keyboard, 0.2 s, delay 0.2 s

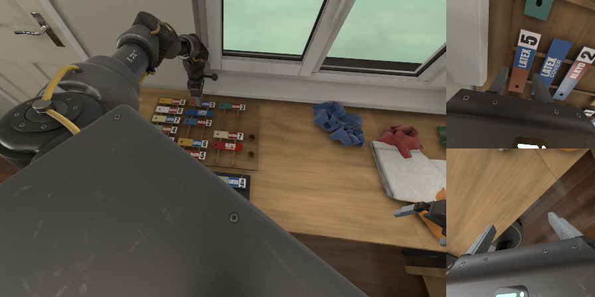R 573 565 62, 0 100 0, 77 0 -64, 110. L -121 683 683, 0 100 0, -11 0 -99, 50. Head 40 60. Camera 1460, 0 87 50, 100 0 0

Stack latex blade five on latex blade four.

L> f13
